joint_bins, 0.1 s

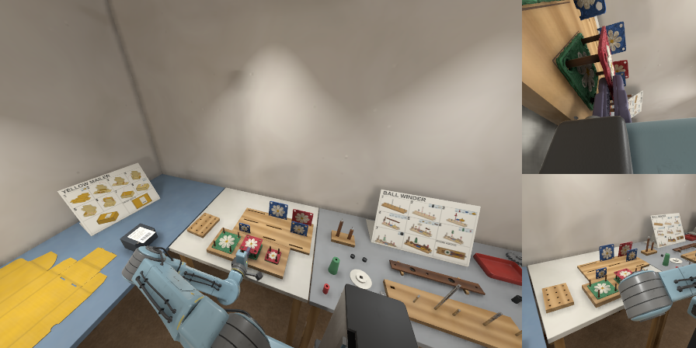R joints 11 92 -35 135 82 -88 -9, 217 -399 66, -1 -100 -1, 0 -1 100, 6. Torso joints 584. Base. Camera -29 99 817, 30 -82 -50, -94 -34 0

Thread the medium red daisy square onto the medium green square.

129 128 129 127 129 127 128 0 128 128 128 128
